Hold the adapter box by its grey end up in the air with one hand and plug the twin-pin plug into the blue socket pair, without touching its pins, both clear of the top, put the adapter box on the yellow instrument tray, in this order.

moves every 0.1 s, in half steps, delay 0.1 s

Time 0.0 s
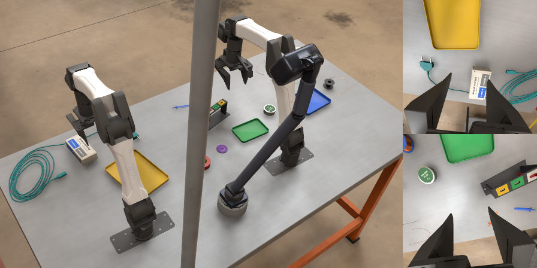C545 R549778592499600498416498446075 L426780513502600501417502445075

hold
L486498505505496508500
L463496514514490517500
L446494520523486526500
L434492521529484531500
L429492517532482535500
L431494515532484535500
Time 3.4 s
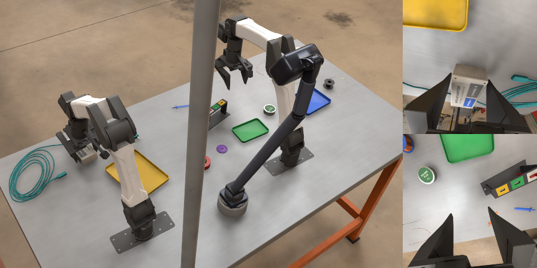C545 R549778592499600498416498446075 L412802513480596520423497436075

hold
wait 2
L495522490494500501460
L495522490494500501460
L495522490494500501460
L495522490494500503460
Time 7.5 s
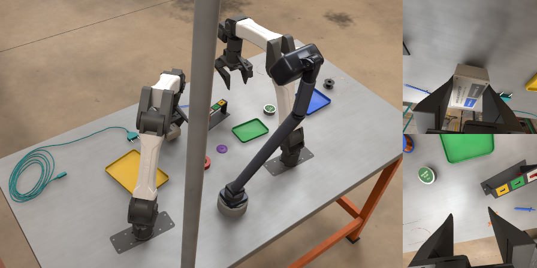C545 R549778592499600498416498446075 L488800547482596522423500437060

hold
hold
L495526511504496504515
hold
L495524509502496504500
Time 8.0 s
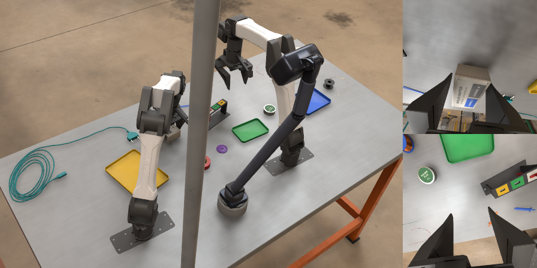C545 R549778592499600498416498446075 L488802548482596523423500437075

hold
R494498499504502504500 L496506498498498504500
R479496496513508509500 L497478492496502502500
R461494490519510512500 L499448488494504501497
R438488484525512513500 L503418486494508497500
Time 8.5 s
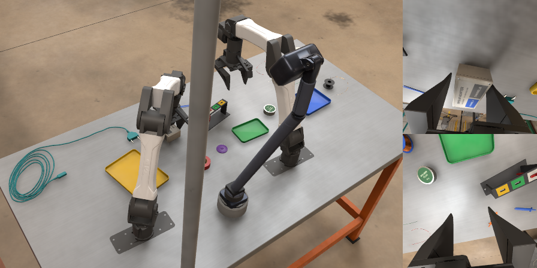C545 R548779592498600499415498447075 L488802548482596523423501437075

R411478473532508517500 L497396492498508496497
R393474459534504519500 L485392495502508496500
R388476445534504519500 L469406487502508496497
R389478437534504521500 L450424481
R389480437534506521500 L432444481502506496500
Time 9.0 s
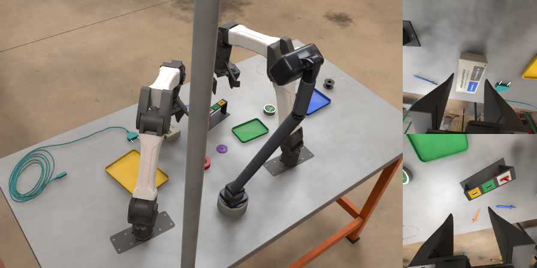C545 R532778583491599511417498445075 L486790548483596523421500438066

R387482439534506523500 L424460488506506497500
R383488442535506525500 L423474494510508497500
R380502444532506523500 L425486496512510497500
R379516442530506521500 L426496504514510499497
R380530444530506521500 L427502509
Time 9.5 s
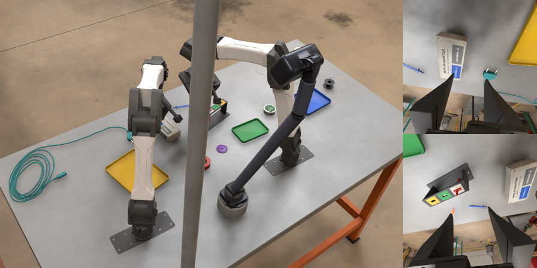C545 R511778568480595524419499441075 L471787546482596523422500438066

R383548442528504517500 L429504509
R391564439524502514500 L428506505
R407574439519502508500 L434504501512506499500
R428568447517502504500 L443500498
R448558459514502503500 L458496498510504499500
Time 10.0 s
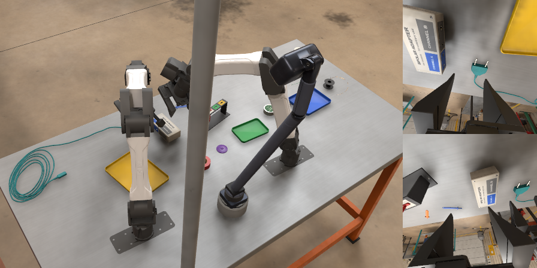C545 R492784554470589535422498437075 L456792545482595524422500438063

R463548472512502501500 L470492501
R476540484 L482488504510504497500
R485532495
hold
hold
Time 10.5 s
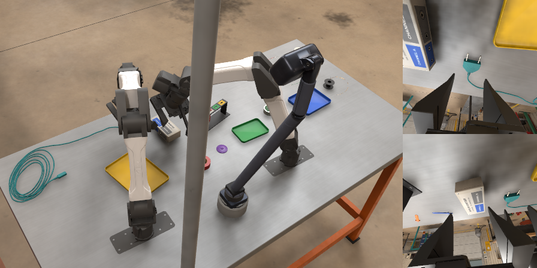C545 R486788548468587538423500436075 L451793544482595524422501438063

hold
L500484504
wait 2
R487532493500494498500 L493488509510502503500
R476540486498488500500 L485492514513502507500
R474554483496484502500 L481498514515502511500
R476564478494484501500 L479506512513500511500
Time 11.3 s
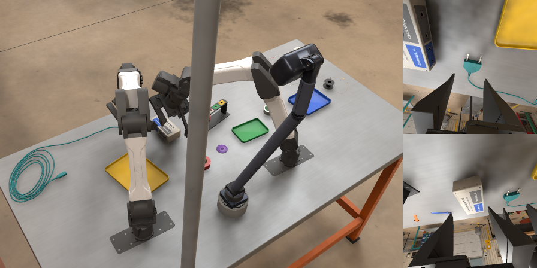C545 R485789548467586538424499436075 L451794544482595525421501438063

R487576475 L480524504509500511500
R496584478493488495500 L482542500503500510500
R504582479 L483554494499500508500
R506574483495492492500 L485560491494500505500
R505562485495492494500 L487556491494500505500
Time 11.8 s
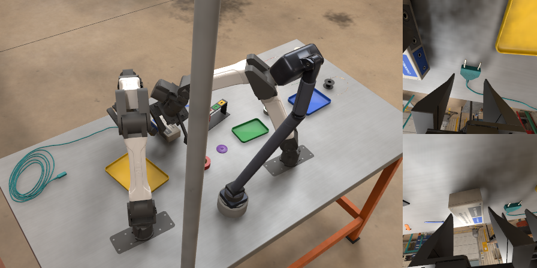C545 R484798547466587536426499433075 L450800543480595525421500438063

R503550488 L487552491
R501540488496494496500
L487534491494500505500
hold
hold
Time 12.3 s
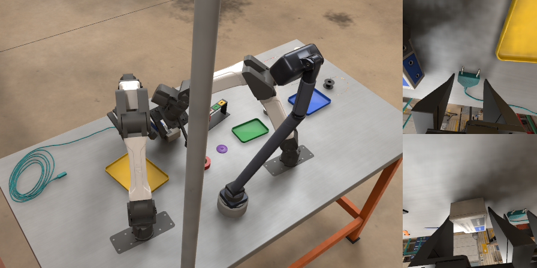C545 R485802546466587535427499432075 L450804542480595524421499438063

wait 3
L492514501496502500500
L496506504498504498500
L500506502495504494500
L504508502495506492500
L503508514499504494500
L500508524504504496500
L500508524
L498508524506504497500
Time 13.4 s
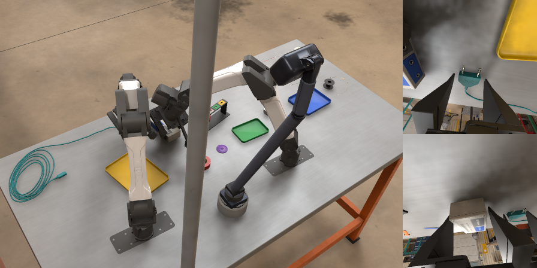C545 R485802546466587535427499432075 L450804543481595525420500439063

hold
R501526490498494496460 L500508522506502497460
R501526490498494496460 L500508522506502497460
R501526490498494496460 L500508520504502498460
R501526490496494496490 L500508518504502498460
R501526490496494496490
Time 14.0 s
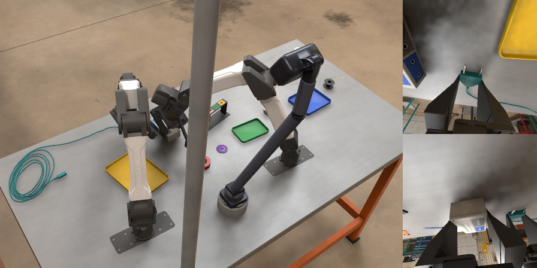C545 R485802546466587535427499432060 L450804544482595525420501440040

R501526490496494496490
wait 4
R509490491485502495500 L505482512507502493500
R517452490476508496500 L511452509511504487500
R520414482466512497500 L514414515522504484500
R519384474458514500500 L518378520534506480500
R510376475452518505500 L517362526546506479500
R502382478448520507500 L515366529552504479500
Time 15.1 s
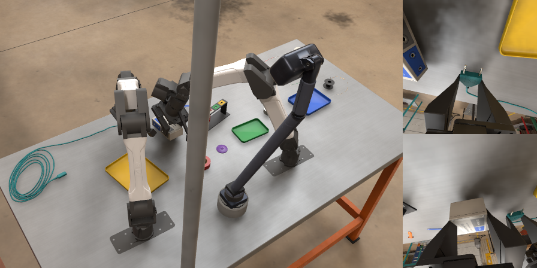C545 R487796545471592525424493435060 L451798545487594531420508440040

R500400478444520506500 L515390529554502476500
R500420480442522504500 L517420528554502474500
R500434478440520502500 L521438526550502473500
R501448474440520500500 L523440530551502473500
R499456472438520498500 L521430530554502474500
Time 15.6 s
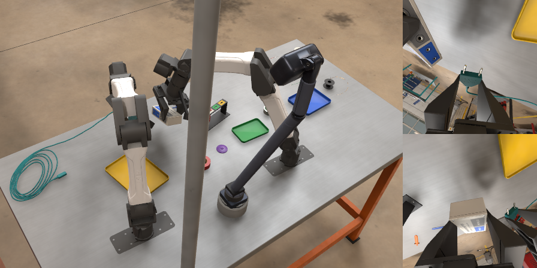C545 R486780545467594503418473449060 L452782547496584554423532445040

R497460472438518498500 L521422530556502476500
R495456474436520499500 L519418528558504476500
R492450479436520501500 L519420528558504476500
R492446479436520503500 L519422526556506476500
R490444481436520503500 L519424526556506476500
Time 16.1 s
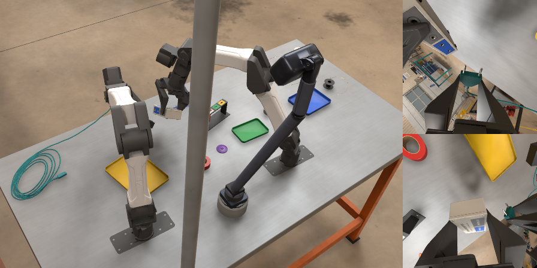C545 R485774544466591478414460468060 L454775549505568573428553456040

R490442481436520504500 L518420522556506476500
R488440483436520504500 L520416520556506476500
R488440485436518504500 L518412518558506478500
R489440487436518504500 L518410516558506478500
R489444487434520503500 L515410513558506478500
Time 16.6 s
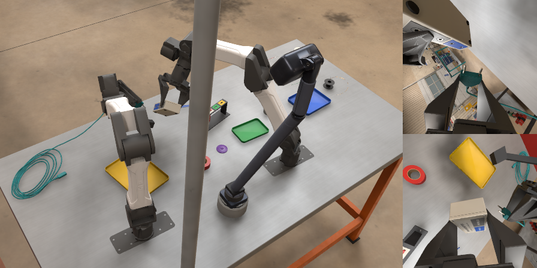C545 R485766543460581457413452491060 L456768551513548587436571471040

R493448487434520501500 L515410509556506478500
R491438489436520504500 L513418507554506478500
R491430491437518508500 L513426507552506479500
R493422493439516512500 L513434509550506477500
R492412497442516518500 L513442509548506477500
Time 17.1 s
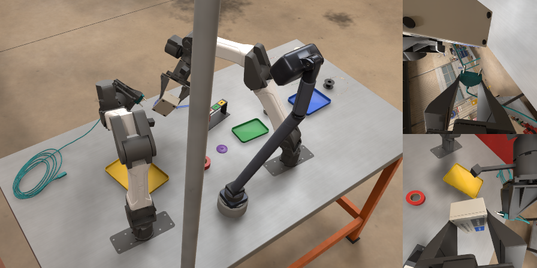C545 R484758542453564440414450514060 L457760552517524595445583489040

R492412499444516520500 L513448507546506477500
R494414501447516517500 L512460503540506478500
R500416498453514517500 L510474501532504479500
R506414497462512518500 L508482499526504481500
R510418497470508517500 L506488497521504486500
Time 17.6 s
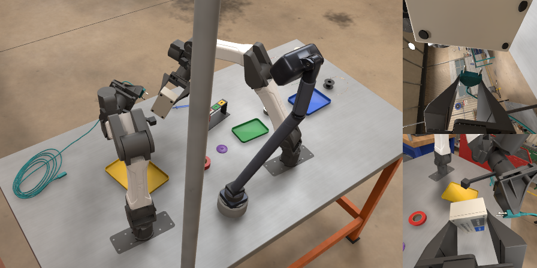C545 R482754543446546429417457536060 L459755554519502598455589507040

R512424497478506516500 L504494498515504488500
R510434499484504516500 L504500496
hold
hold
L503506494
